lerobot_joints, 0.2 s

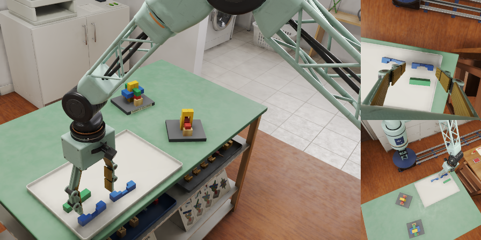R joints -22 52 90 0 38 20, 825 324 92, -1 0 -100, -4 100 0, 109. Torso joints 164. Camera 215 751 890, 49 -66 -57, -76 -64 9
{"j1.pos": -22.1, "j2.pos": 52.1, "j3.pos": 90.4, "j4.pos": 0.1, "j5.pos": 38.1, "j6.pos": 19.5, "grip.pos": 62, "t1.pos": 163.7}

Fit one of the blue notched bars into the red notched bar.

{"j1.pos": -22.7, "j2.pos": 53.2, "j3.pos": 90.6, "j4.pos": 0.0, "j5.pos": 36.3, "j6.pos": 19.6, "grip.pos": 62, "t1.pos": 163.7}
